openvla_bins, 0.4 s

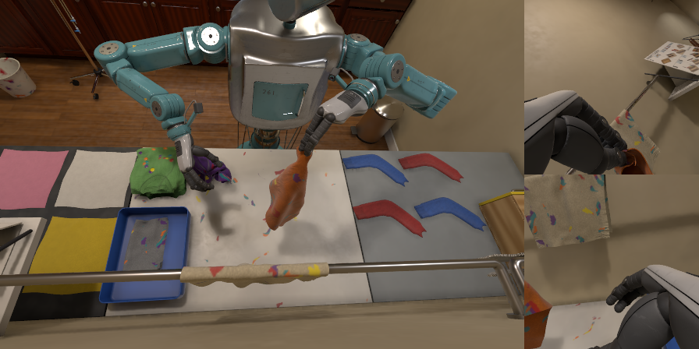R -141 1 678, 68 50 53, -27 85 -45, 60, tips 15 9 124, 21 84 125, 4 85 125. L 92 -56 483, -50 75 43, 46 -19 87, 0, tips 13 -38 125, 21 -49 125, 6 -49 126. Base. Camera 905, 9 -45 -89

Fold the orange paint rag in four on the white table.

134 130 126 126 136 133 119 128 132 128 128 124 128 128 123 128 128 133 126 141 117 119 0 128 128 128 128 128 128 128 128 128 128 128 128
